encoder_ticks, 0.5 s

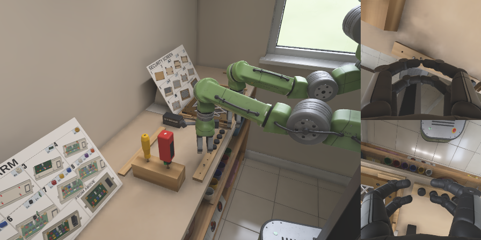R joints -1 -29 80 52 47 -130 -48, 460 -196 70, 0 0 -100, -10 100 0, 36, tips 18 -26 131, 18 26 131, -18 26 131, -18 -26 131. L joints -20 9 65 25 138 122 -99, 556 24 87, 0 0 -100, 22 -97 0, 3, tips 18 10 131, 18 -9 131, -18 -6 130, -18 6 130. Torso joints 784. Base. Camera 467 685 676, 22 -80 -56, -97 -24 -3
2042,1721,2958,2645,2582,565,1503,36,18,-26,131,18,26,131,-18,26,131,-18,-26,131,1819,2148,2782,2335,3619,3432,923,3,18,10,131,18,-9,131,-18,-6,130,-18,6,130,784,0,0,2048

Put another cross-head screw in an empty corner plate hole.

2042,1720,2958,2645,2583,565,1502,36,18,-26,132,18,26,131,-18,26,130,-18,-26,131,1800,2192,2749,2319,3622,3426,937,0,18,6,129,18,-3,128,-18,-2,128,-18,2,128,784,0,0,2048
